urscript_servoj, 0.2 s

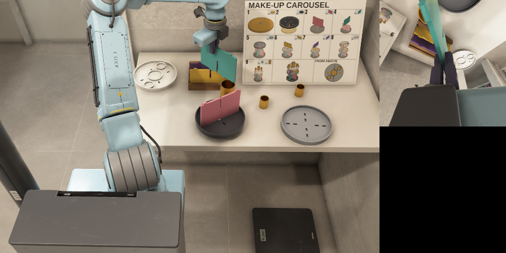R joints -20 54 -74 96 29 87 42, 552 -194 233, 1 0 -100, -73 68 -1, 4. Torso joints 533. Camera -460 -169 996, 66 4 -75, 3 -100 -3
servoj([-0.3502, 0.9424, -1.2893, 1.6668, 0.5085, 1.5211, 0.7398])
rq_move(241)
set_torso([0.533])

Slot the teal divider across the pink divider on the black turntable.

servoj([-0.3862, 0.9122, -1.3594, 1.8047, 0.5147, 1.4924, 0.7943])
rq_move(255)
